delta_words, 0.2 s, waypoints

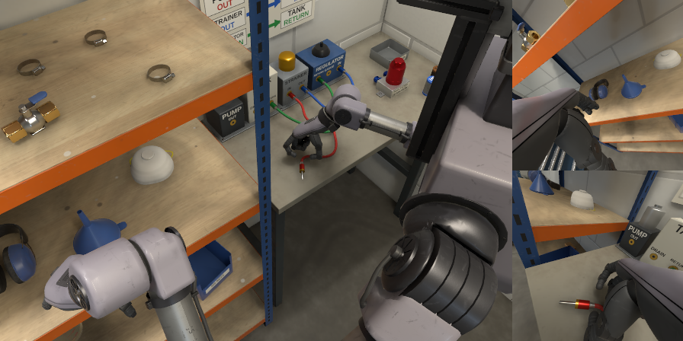R 108 965 825, -4 94 -34, -93 9 36, 23, tips 16 20 109, 23 73 109, 5 44 74, -11 40 66, -27 38 60. L -276 649 271, 0 100 0, 89 0 -46, 96, tips 15 12 123, 26 -105 124, 5 -106 125, -16 -106 122, -40 -102 103. Base. Camera 996, -3 78 63, 100 4 0

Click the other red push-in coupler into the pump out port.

R left 3 down 12 near 1 close 5t500504500i500495500m500500500r500500499l500500500 B500500500
